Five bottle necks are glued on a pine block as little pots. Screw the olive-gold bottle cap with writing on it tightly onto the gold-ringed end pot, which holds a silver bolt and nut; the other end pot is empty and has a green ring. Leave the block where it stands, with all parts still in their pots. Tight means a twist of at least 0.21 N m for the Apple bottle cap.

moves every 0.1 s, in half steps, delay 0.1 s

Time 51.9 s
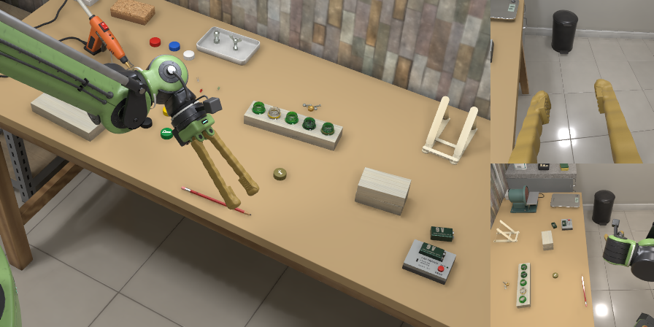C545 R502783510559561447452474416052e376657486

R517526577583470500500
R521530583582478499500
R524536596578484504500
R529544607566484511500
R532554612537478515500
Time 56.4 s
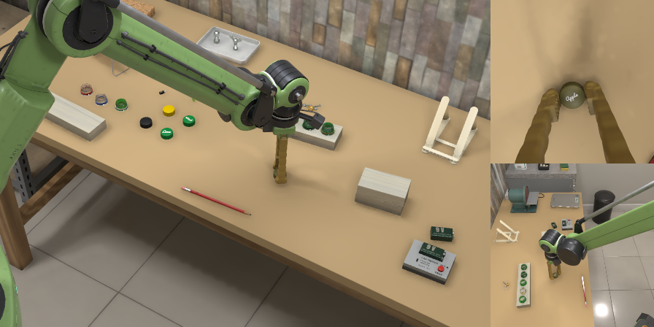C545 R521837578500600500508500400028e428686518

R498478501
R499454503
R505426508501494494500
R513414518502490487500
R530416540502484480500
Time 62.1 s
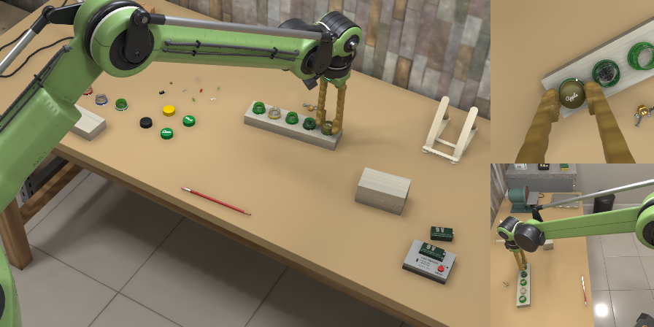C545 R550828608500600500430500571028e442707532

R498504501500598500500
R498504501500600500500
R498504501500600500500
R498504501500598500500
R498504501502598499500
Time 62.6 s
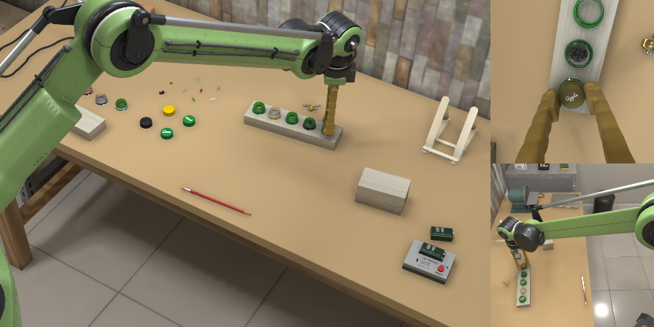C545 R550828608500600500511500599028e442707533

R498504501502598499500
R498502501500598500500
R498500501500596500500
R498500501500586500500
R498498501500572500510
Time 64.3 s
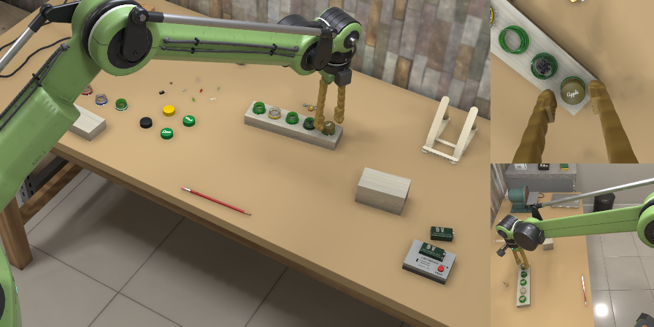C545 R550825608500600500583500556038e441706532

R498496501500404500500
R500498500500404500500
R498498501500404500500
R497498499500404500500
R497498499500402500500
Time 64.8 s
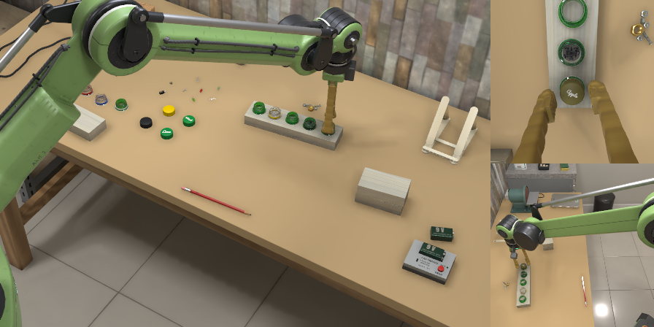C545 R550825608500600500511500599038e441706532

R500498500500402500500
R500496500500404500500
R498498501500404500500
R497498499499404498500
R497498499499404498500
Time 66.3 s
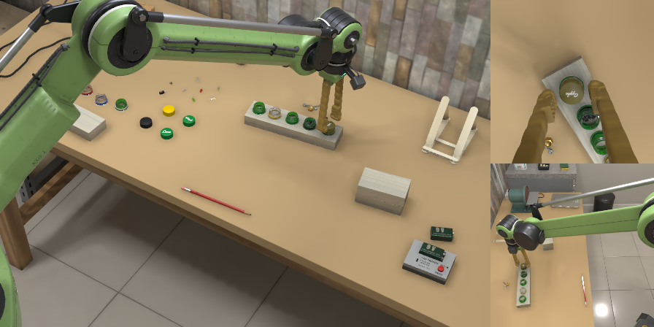C545 R550825608500600500442500418038e441706532

R497496499500402500500
R497498499500404500500
R497506499499420498500
R500518500499442498462
R500516500500468500500
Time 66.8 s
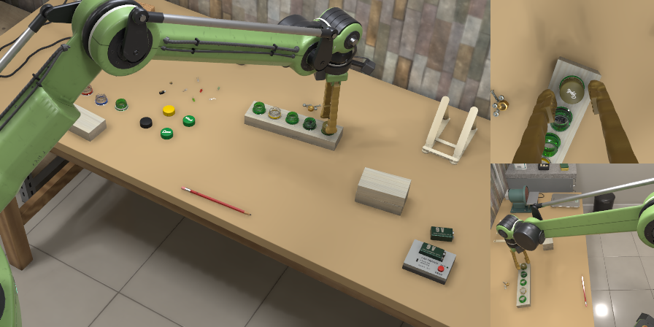C545 R550826608500600500522500402038e441706532

R499506498500488500500
R497498499
R498496501500500500500
hold
hold
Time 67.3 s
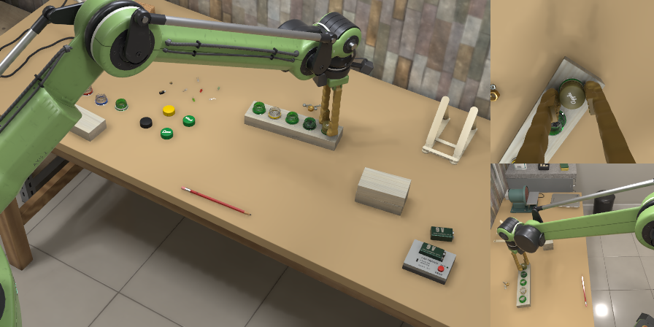C545 R550829608500600500536500407028e442707533

hold
hold
hold
R497500499500522500500
R497502499500548500500
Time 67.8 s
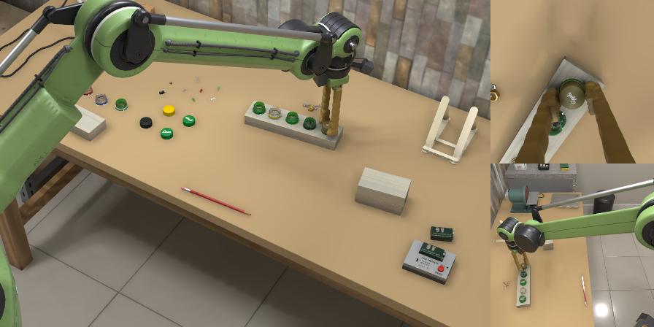C545 R550829608500600500536500407028e442707533

R498502501500574500500
R500504500500592500500
R500504500502600499500
R500504500502600499500
R500504500500600500500
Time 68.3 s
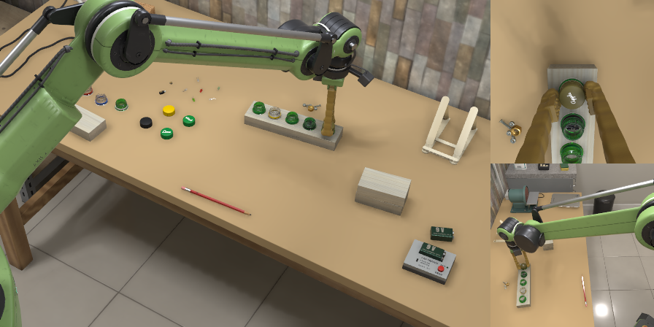C545 R550829608500600500471500404028e442707533

R500504500500602500500
R499504498500602500500
R499504498500602500500
R499504498500602500500
R499504498500602500500
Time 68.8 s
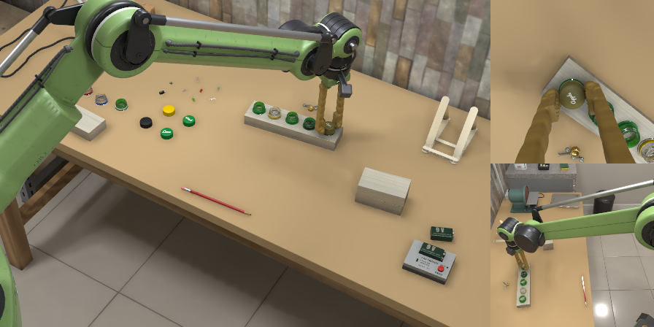C545 R550829608500600500407500464028e442708533

R497504499500602500500
R498504501500600500500
R498504501500600500500
R498504501500602500500
R498504501500602500500
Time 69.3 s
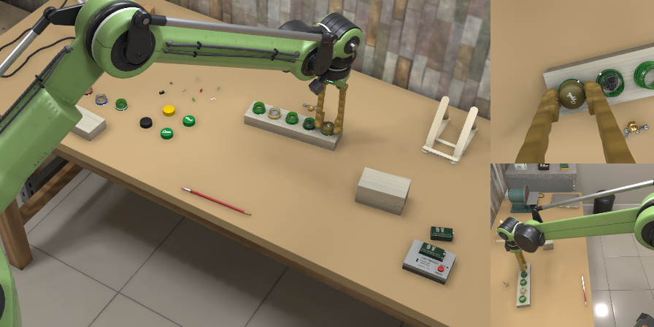C545 R550829608500600500414500551028e442708533

R498504501500602500500
R498504501499602498500
R498504501499602498500
R498506501502600499500
R498508501502600499500
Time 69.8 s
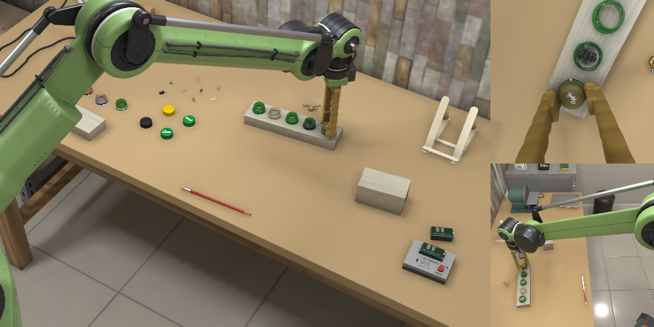C545 R550829608500600500489500599028e442708533

R498510501500600500500
R498510501500594500500
R498512501500584500500
R498512501500568500500
R498512501500554500500
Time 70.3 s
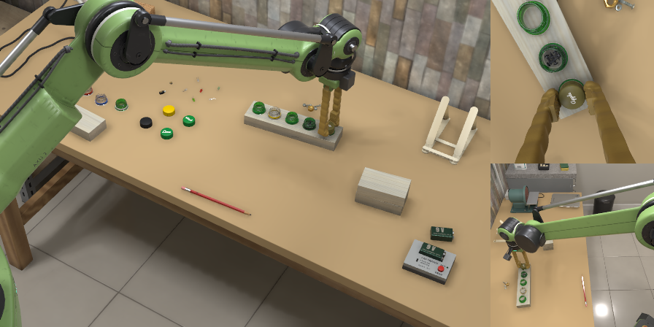C545 R550829608500600500567500574028e442708533

R498512501500544500500
R498512501500536500500
R498512501500528500500
R499510503500520500500
hold
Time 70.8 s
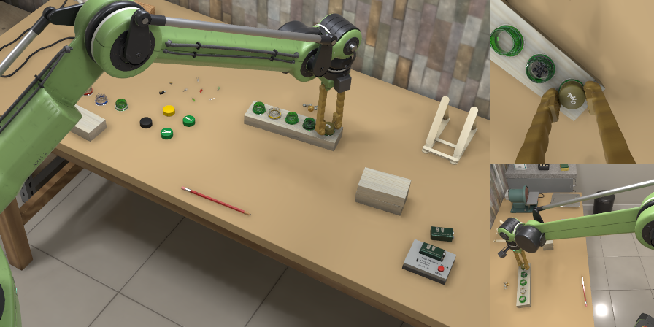C545 R550829608500600500589500546028e442708533

R498510501
hold
hold
R498504501500502500510
R500498500
R499496498
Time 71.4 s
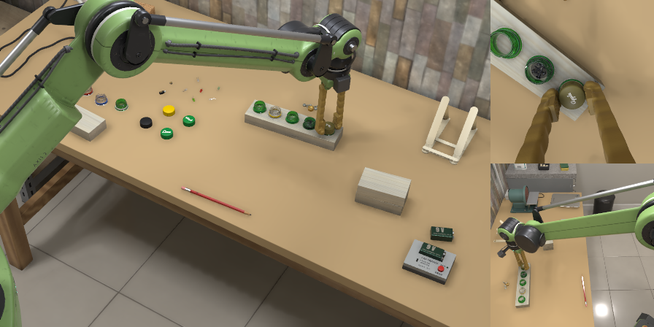C545 R550829608500600500591500542029e442708533

R497494499500502500500
hold
R498494501500500500540
R496472498501500497540
R495450496502500496540
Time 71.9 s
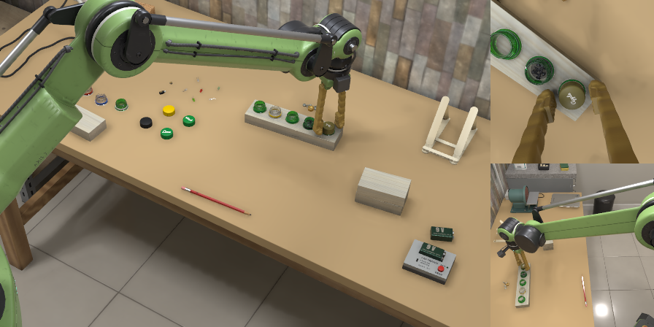C545 R550829608500600500591500541042e442707532

R491436494510500486540
R491436494517500475537
R486440492522500467500
R486450492524500466500
R485456488523500469500
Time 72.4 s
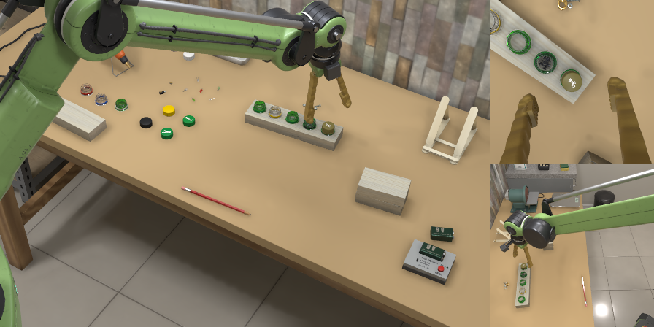C545 R548815607516598511590481540085e431692525

R483456487521500470500
R480458487520500471500
R478460488516500476500
R480466487509500485500
R484474489506500491500
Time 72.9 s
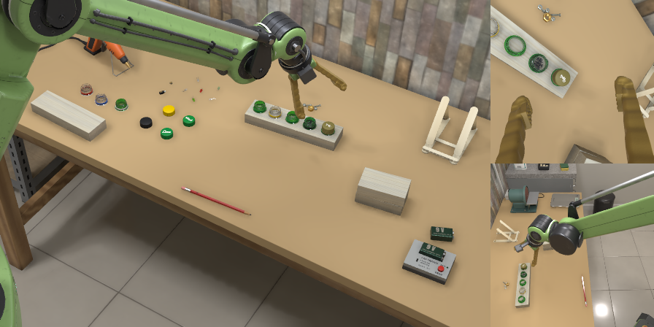C545 R544804603540587528581452534095e416677514

R489484493
hold
hold
hold
hold
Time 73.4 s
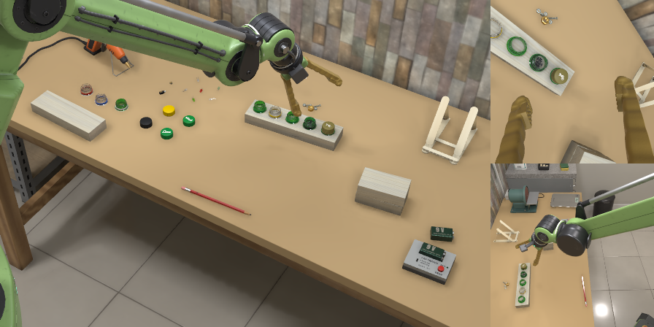C545 R541801602544585531579448532095e413674512

hold
hold
hold
hold
hold
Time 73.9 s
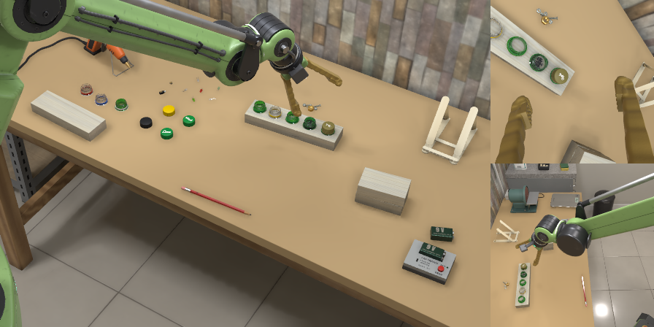C545 R541801602544585531579448532095e413674512

hold
hold
hold
hold
hold
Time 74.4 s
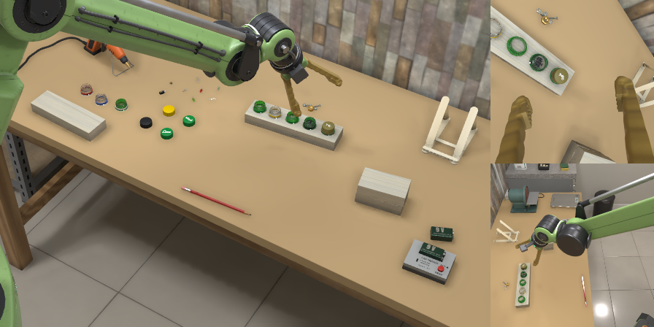C545 R541801602544585531579448532095e413674512

done
